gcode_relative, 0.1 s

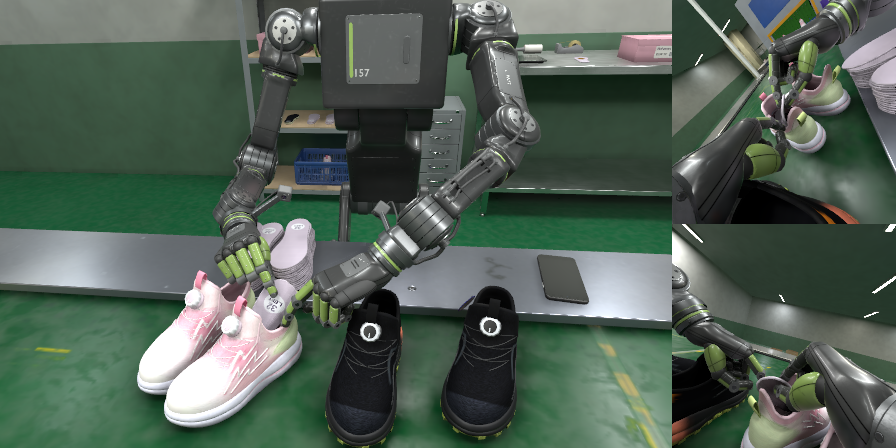R 594 -148 100, 57 53 -63, 74 0 67, 0, tips 17 41 124, 17 53 125, 7 45 63, -10 43 56, -22 42 51. L 609 -61 47, 11 -24 -97, -42 87 -26, 0, tips 33 -78 95, 30 -109 121, 5 -40 64, -10 -38 59, -22 -37 55. Camera 1147 40 513, -88 -13 -46, -13 99 -3

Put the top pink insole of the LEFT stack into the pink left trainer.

T1 G91 G1 X-2.0 Y1.7 Z1.2 A0.0 B-1.1 C-0.6 S0.0
T2 G91 G1 X0.3 Y-0.2 Z1.0
